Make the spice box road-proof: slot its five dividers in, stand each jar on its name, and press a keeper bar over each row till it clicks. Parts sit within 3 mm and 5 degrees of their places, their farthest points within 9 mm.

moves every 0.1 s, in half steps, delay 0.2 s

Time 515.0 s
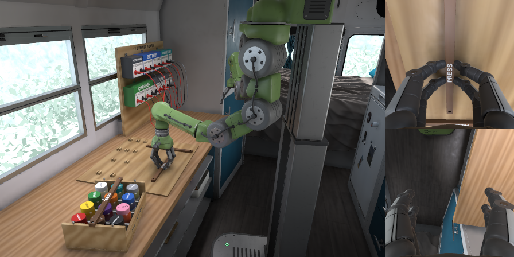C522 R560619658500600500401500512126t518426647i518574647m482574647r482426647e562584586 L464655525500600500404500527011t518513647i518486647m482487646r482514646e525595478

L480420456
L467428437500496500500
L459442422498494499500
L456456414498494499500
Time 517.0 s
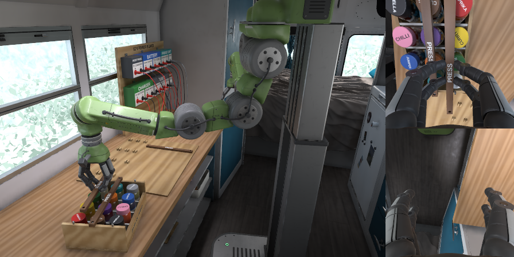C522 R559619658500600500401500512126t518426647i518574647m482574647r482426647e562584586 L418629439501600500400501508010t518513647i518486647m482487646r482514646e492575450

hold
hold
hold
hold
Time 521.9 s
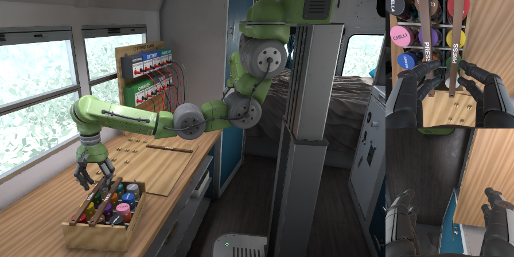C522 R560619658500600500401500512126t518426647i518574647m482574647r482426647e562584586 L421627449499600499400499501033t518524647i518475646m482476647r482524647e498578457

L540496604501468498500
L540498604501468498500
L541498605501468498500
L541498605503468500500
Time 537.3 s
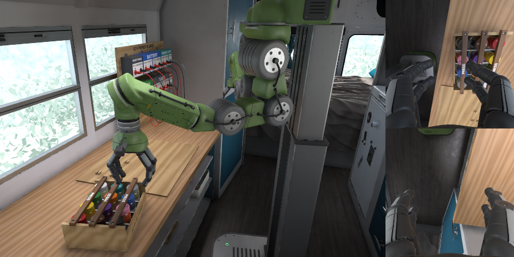C522 R559619658500600500401500512126t518426647i518574647m482574647r482426647e562584586 L455608420500600500401500512060t519538646i518462647m482462646r482538646e522571448

hold
hold
hold
hold
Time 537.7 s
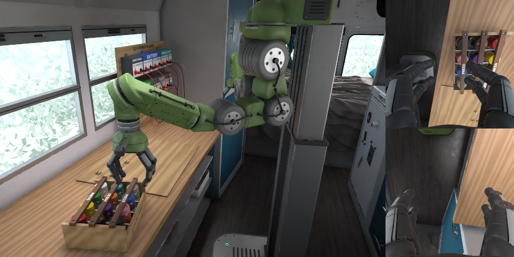C522 R559619658500600500401500512126t518426647i518574647m482574647r482426647e562584586 L455608420500600500401500512060t519538646i518462647m482462646r482538646e522571448

done
